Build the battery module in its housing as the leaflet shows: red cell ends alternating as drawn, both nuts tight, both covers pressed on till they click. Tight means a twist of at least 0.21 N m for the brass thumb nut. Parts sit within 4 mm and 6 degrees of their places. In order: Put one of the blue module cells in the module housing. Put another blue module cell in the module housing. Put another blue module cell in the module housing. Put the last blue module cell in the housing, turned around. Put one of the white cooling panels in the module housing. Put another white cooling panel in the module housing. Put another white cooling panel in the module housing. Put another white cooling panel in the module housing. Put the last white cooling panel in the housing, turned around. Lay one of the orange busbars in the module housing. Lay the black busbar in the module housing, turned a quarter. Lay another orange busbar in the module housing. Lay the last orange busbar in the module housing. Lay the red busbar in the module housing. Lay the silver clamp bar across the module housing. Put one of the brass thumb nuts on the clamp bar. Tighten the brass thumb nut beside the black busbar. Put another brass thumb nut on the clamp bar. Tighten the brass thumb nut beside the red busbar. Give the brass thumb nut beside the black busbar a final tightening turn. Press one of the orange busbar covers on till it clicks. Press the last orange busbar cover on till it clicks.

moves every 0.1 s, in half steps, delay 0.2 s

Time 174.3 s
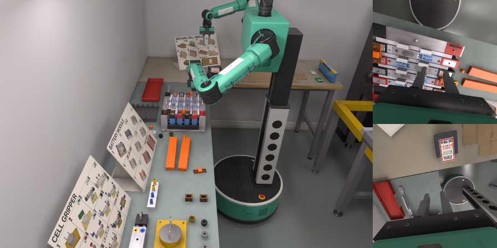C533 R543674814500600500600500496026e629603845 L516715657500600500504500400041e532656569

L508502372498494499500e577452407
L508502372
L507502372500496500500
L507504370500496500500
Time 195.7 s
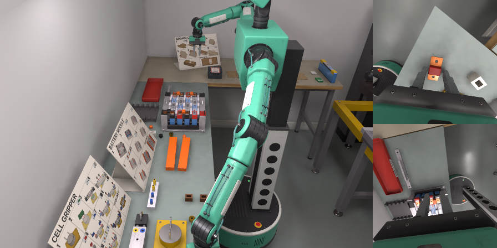C533 R522674751500600500600500496026e608603783 L517758409500600500407500464041e559646469

hold
L502502501500500500476
hold
hold
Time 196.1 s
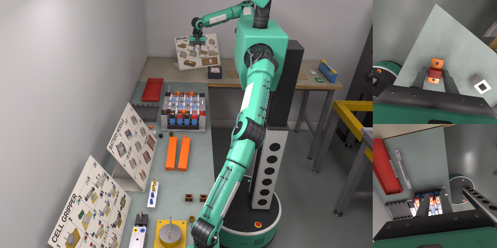C533 R522674752500600500600500496026e608603783 L518759409500600500407500464040e558647470

L499502502
hold
hold
L499472502
L499438502
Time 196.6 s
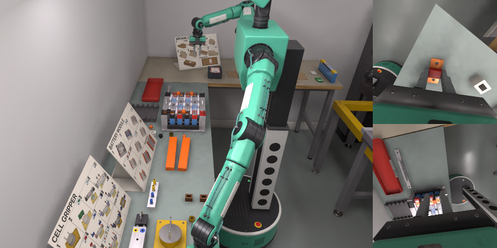C533 R522674752500600500600500496026e608603783 L518759409500600500407500464030e558647470

L504400501500502500500
L503378511502504501500
L505372531502508501500
L505386554500512500500
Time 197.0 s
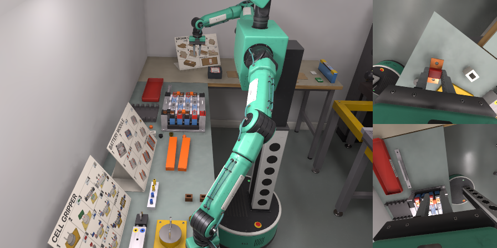C533 R522674751500600500600500496026e608603783 L517745409500600500406500465030e564635465

L506416584500518500500
L504446609502526501500
L505472624502530501500
L508488629502530501500e540480499
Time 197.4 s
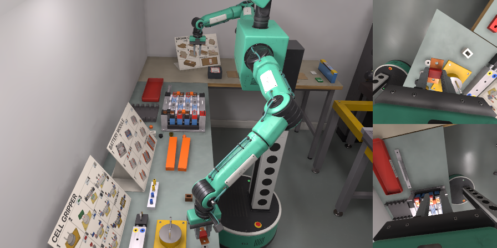C533 R522674751500600500600500496026e608603783 L518725422500600500403500475030e581617460

L507494631502530501500
L505494630500530500500
L509494632501530498500
L508494629502530501500
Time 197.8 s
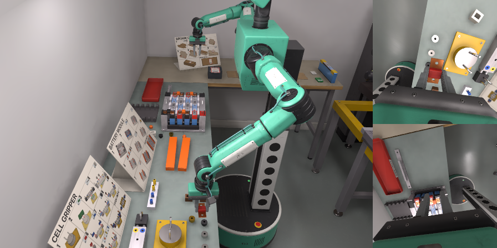C533 R522674751500600500600500496026e608603783 L518722453500600499400500500030e592611461

L507494626502530501500
L509494627500530500500
L507494626500528500500
L507494626502530501500
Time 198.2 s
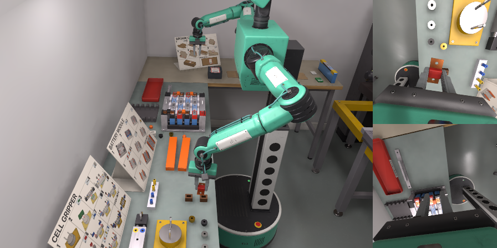C533 R522674752500600500600500496026e608603783 L519721476500600500402500519030e592610461

L507496626503530499500
L507494625501528498500
L507494626500530500500
L509494627500530500500
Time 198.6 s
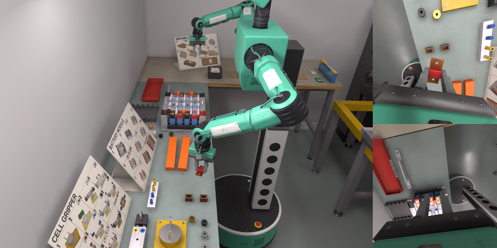C533 R522674752500600500600500496026e608603783 L520720506500600500409500542030e583616460

L507494625502530501500e422548512
L507494625502528501500e411552521
L505494624500528500500
L509496625500530500500
